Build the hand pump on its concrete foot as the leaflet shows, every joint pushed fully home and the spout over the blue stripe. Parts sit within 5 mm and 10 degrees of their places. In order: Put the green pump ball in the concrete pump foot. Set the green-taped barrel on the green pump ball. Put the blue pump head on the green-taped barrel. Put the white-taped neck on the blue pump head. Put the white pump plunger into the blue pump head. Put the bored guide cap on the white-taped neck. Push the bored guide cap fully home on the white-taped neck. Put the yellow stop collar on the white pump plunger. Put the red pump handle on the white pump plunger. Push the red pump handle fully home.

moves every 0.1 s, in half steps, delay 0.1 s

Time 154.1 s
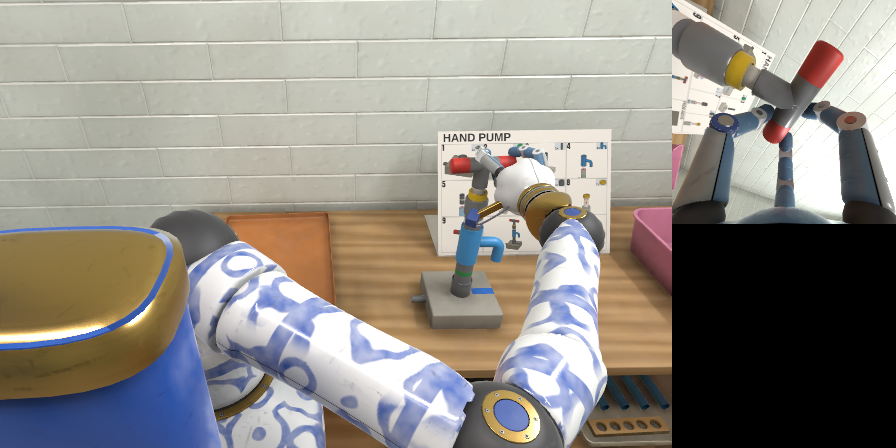C533 R568590430496507600499400507038t500478647i526515646m476516648e527587299

Rt500486498i514504500m487505500
Rt500482500i512509499m489508499
Rt500482500i509510499
Rt500489501i502505500m496503499
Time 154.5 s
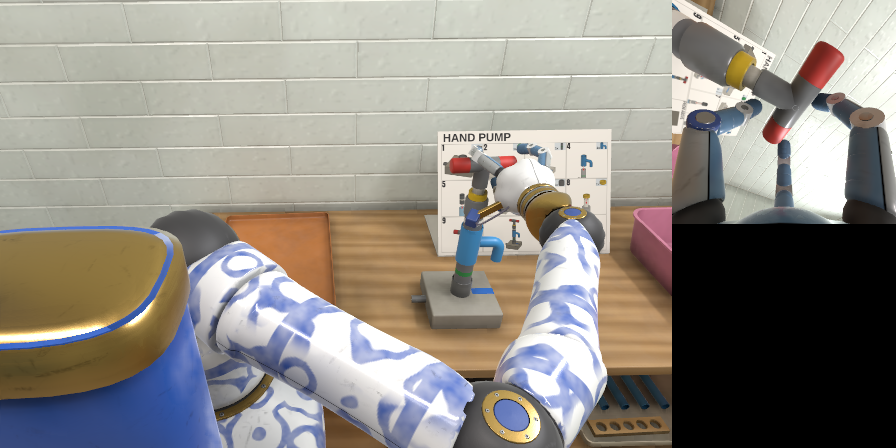C533 R568590430496507600499400507071t500460646i541522646m462523648e527587299

Rt500497500i498500500
Ri497498501m500499500
Rt500502500m500499500
hold
Rt500501500
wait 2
R500498482t500505500i496497500m504497500
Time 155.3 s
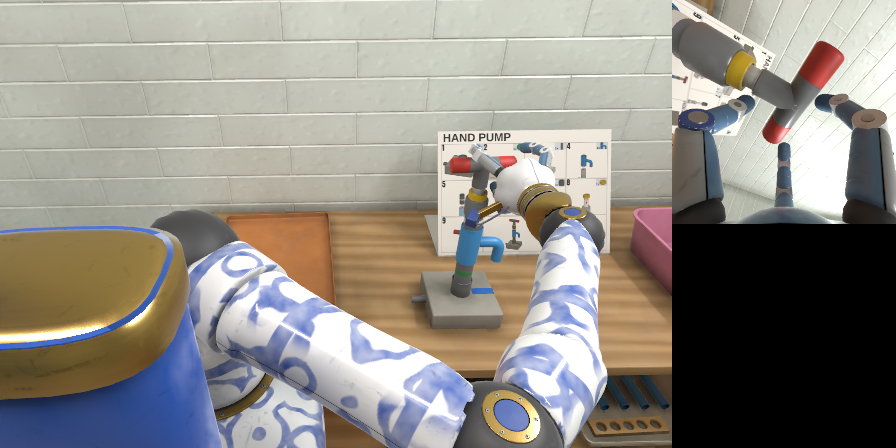C533 R568590430496507600499400507077t500455647i541524647m459524647e527587299

R500494464497498499500
R499476462479498499500t500505500i496497500m505497500
R496458475459500498500t500505500i495498500m505497500
R492456493448500499500t500505500i495498500m505498500
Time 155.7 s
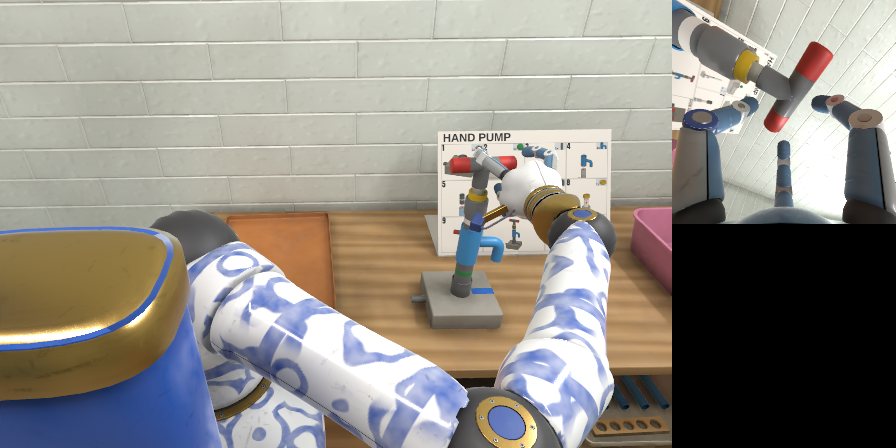C533 R568587424495517599498401516067t500460647i537521647m464521647e524571295

R490460503444500499500t500505500i495498500m505497500
R490466512441500498500t500506500i495497500m505497500
R490470516440500497500t500506500i495497500m505497500
R490474516440500497500t500506500i495497500m505497500
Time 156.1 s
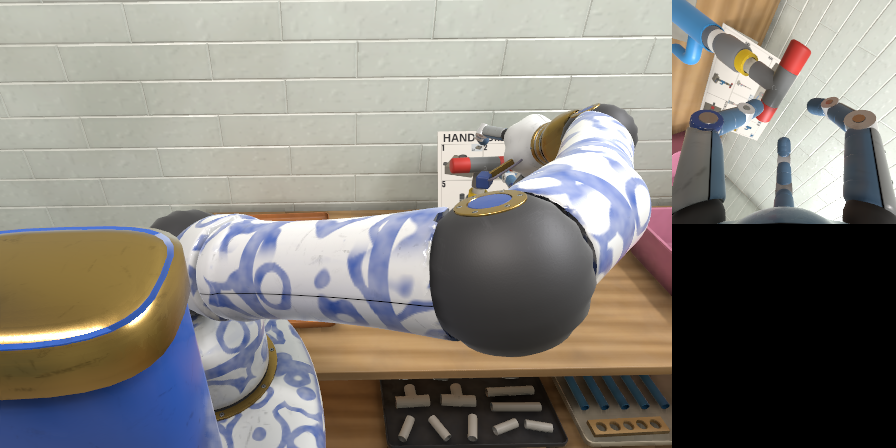C533 R565580424496555584497416555053t500467647i531518647m470517647e519535309

R490476516441500498500t500506500i495497500m505497500
R489478519441500498500t500505500i495497500m505497500
R490480521441500498500t500505500i495497500m505497500
R491482522440500497500t500505500i495497500m505497500
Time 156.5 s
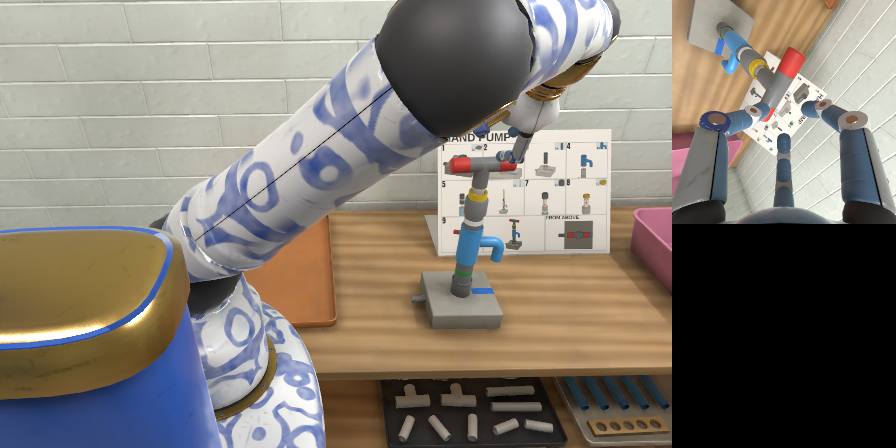C533 R563576427497585553496447584040t500474647i525515647m475514647e514517333

R491484522440500497500t500505500i495497500m505497500
R489488523443500497500t500505500i495497500m505497500
R488494521448500499500t500505500i495497500m505497500
R492500515462500499500t500505500i495497500m505497500
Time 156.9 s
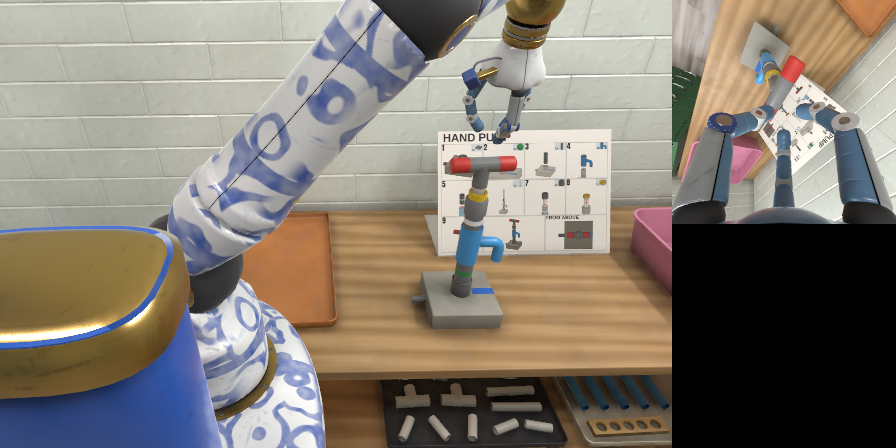C533 R561573430499599516495484599026t500480647i520511647m481511647e514517357

R496504509474500497500t500505500i495497500m506497500
Rt500505500i495497500m506497500
R501504502496500500500t500505500i495497500m506497500
Rt500505500i495497500m506497500
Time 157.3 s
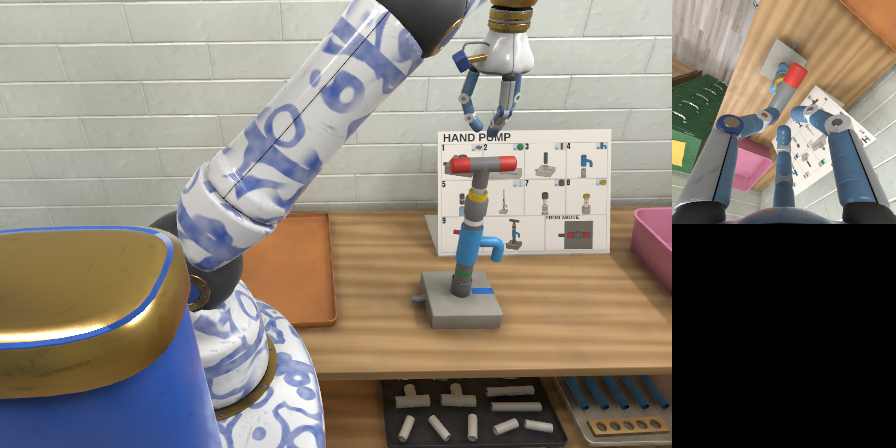C533 R561573431500600500496500600015t500486647i515509647m487508647e515519364

Rt500505499i495497499m506497499
Rt500505499i495497499m506496499
Rt500505500i495497500m505497499
hold
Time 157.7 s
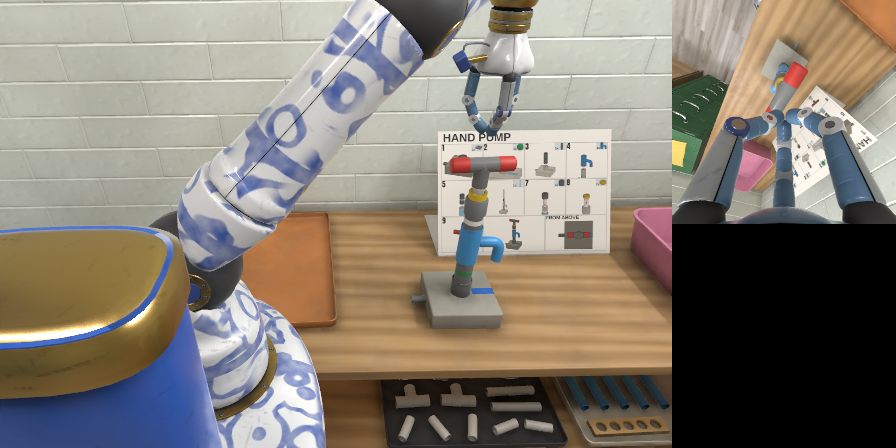C533 R561574431500600500496500600001t500492646i508505647m493504647e515519365

R497500499t500502500m502498499
Rt500505497i494496496m508495496
Ri494496496
hold
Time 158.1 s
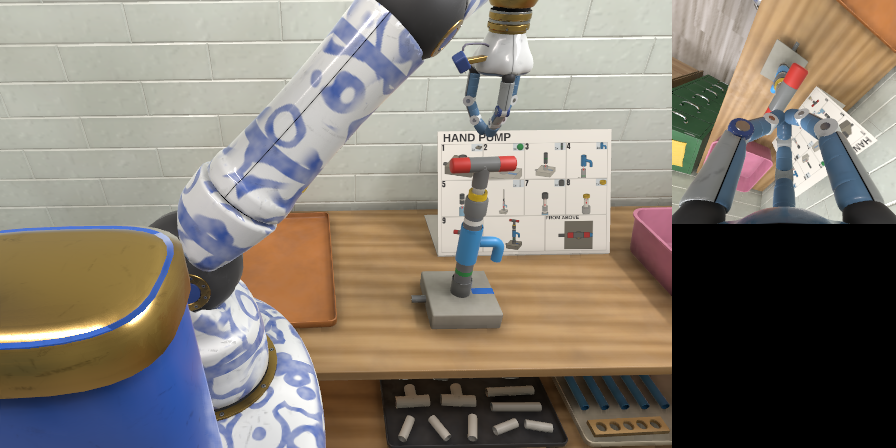C533 R561574431500600500496500600000t500493647i507504648m494504648e515519364

hold
R500500500500498500500t500505498
R500512500
R500572500500498500500e517512485
R500622500m506496496e526522480
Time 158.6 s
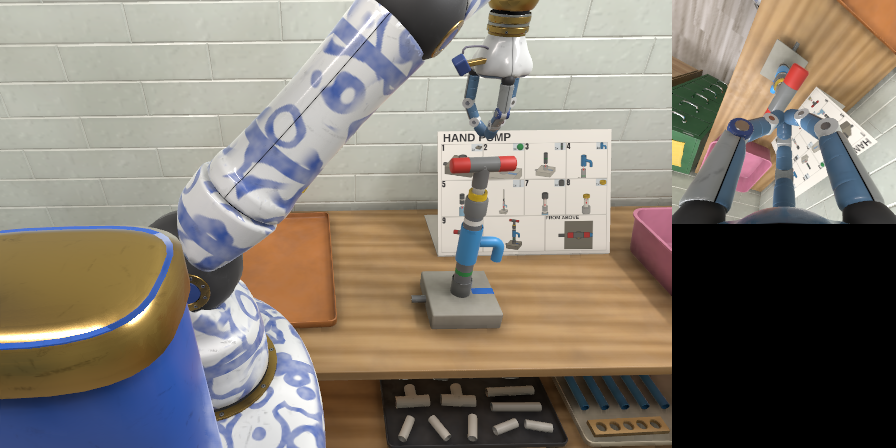C533 R561579431500600500495500600000t500493647i507504647m494504648e516520363

R500580500
R497500499t500509495i489494493m512493493
R501474502t500520488i476486482m525484481
R501450502t500529478i466480467m535479465
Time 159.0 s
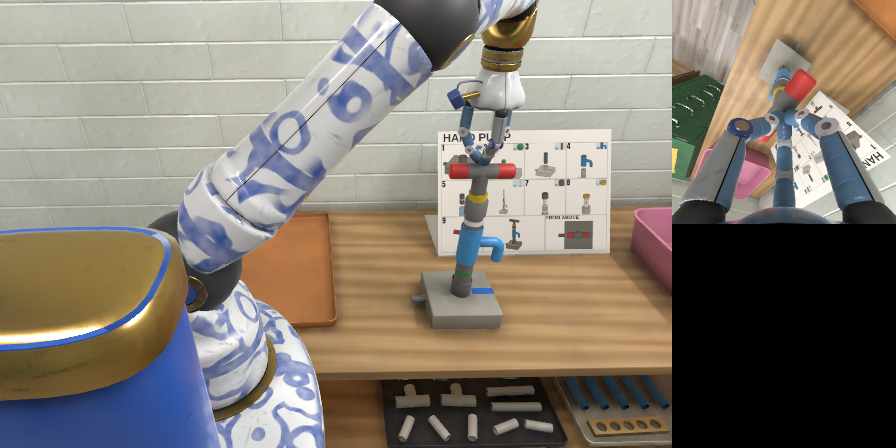C533 R561585431500600500494500600000t500494647i506504646m495504647e517521362

R499456498t500530478i465480466m536478464
R500482500m535479464
hold
hold
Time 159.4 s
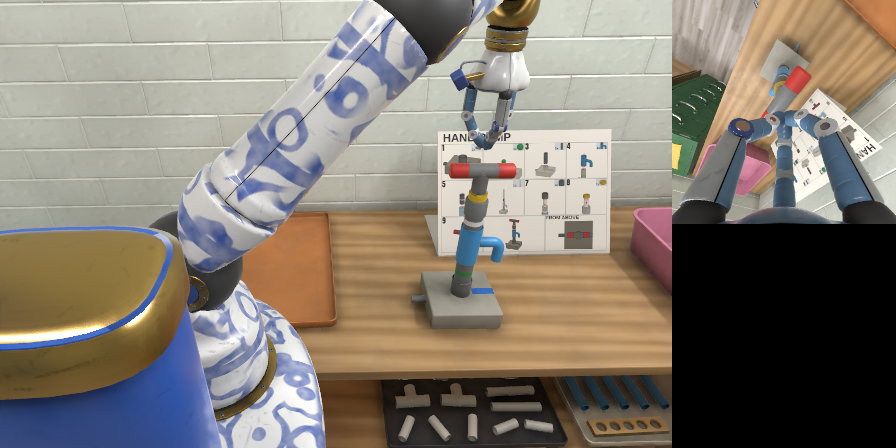C533 R561580431500600500494500600000t500495646i506503646m496504647e516520363

R500480500t500528479i467481467m534479465
R496458496501500497500t500513489i480489482m521487480
R474438479510500488500t500483499i509505498m491505497
R453430463520500477500t500464501i529517501m472516501e418418416
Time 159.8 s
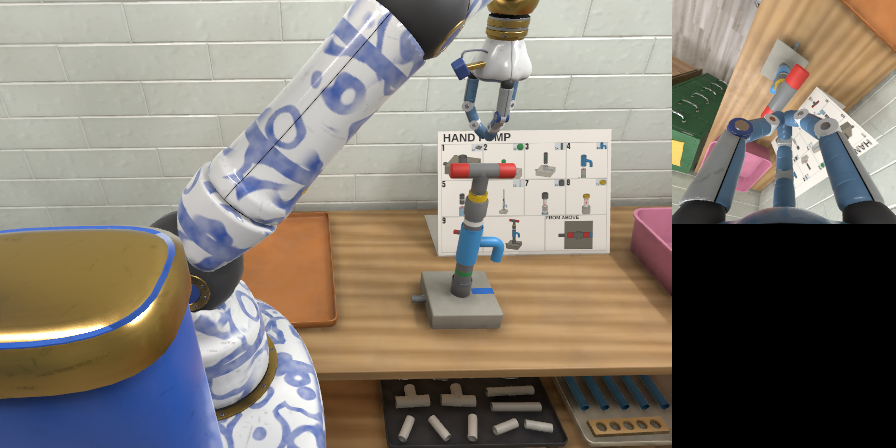C533 R560574431501600501494499600000t500494645i506503645m495503646e515519363

R440444452524500472500i532519503m466520502e384410408
R441468454522500473500t500475501i526515502e349414435
R444480459522500473500e305424482
R447488462520500477500t500496500e277448551
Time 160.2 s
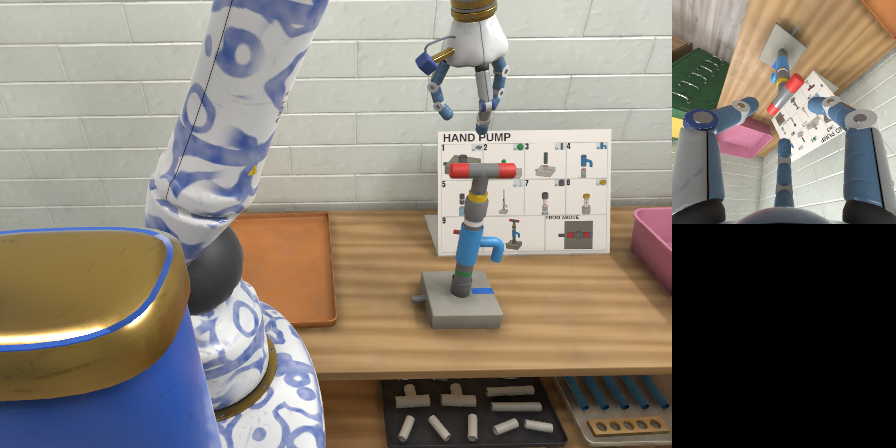C533 R547564421524595520492482598071t500456647i538521647m463522647e479497347

R457498468513500482500i501501500m499501500e296484598
R467496474513500482500e336510589
R468492471515500481500t500501500i499500500m501499500e376520551
R468490471514500484500e403520517
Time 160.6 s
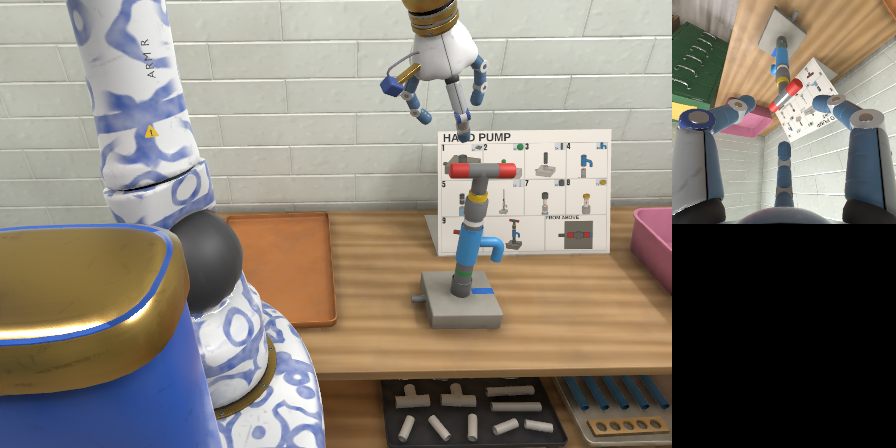C533 R541564415535589528490474596073t500455647i539522647m461523647e449496361

R470494477512500487500e428518500
R479498486509500491500e451514496
R489498492
hold
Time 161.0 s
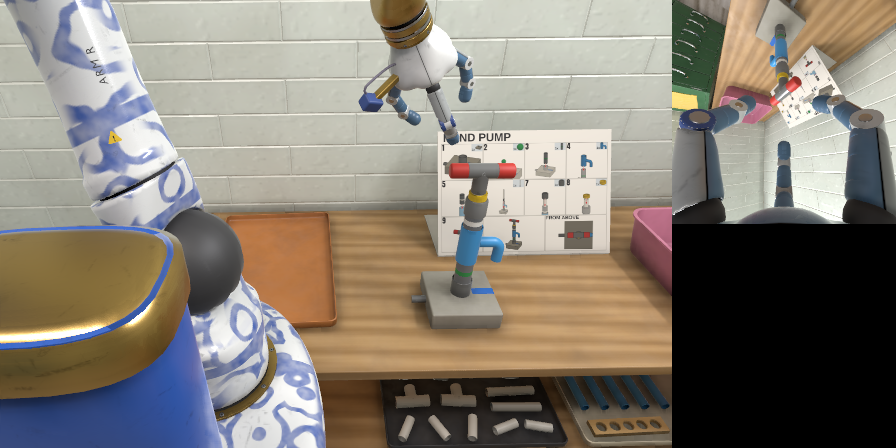C533 R535562411544583536487467593072t500456647i538522647m462522647e432500363

hold
hold
hold
hold
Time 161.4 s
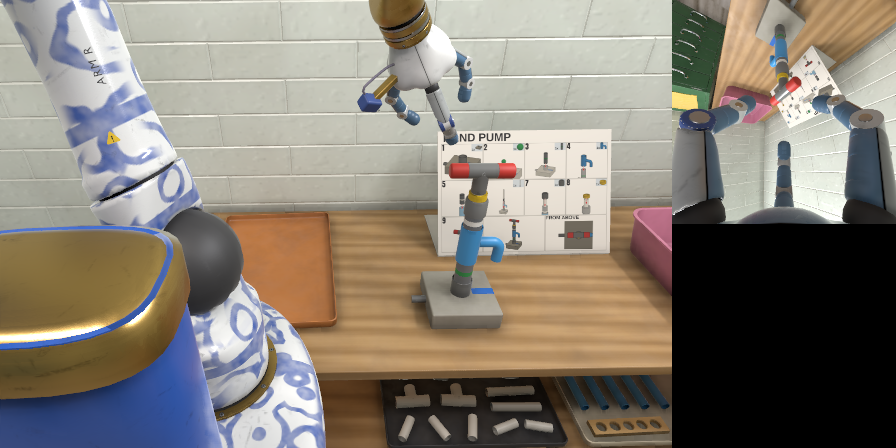C533 R535562411543583535487467594072t500456647i538522647m462522647e432500363

hold
hold
hold
hold
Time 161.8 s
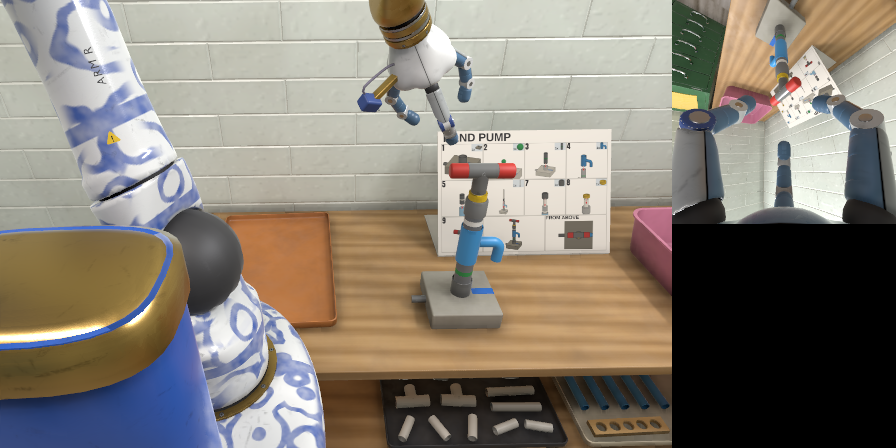C533 R535562411543583535487467594072t500456647i538522647m462522647e432500363

hold
hold
hold
hold
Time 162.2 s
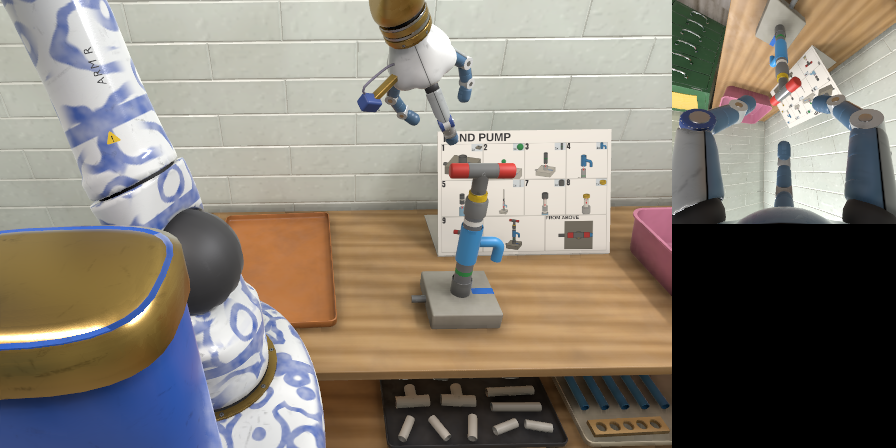C533 R535562411543583535487467594072t500456647i538522647m462522647e432500363

done
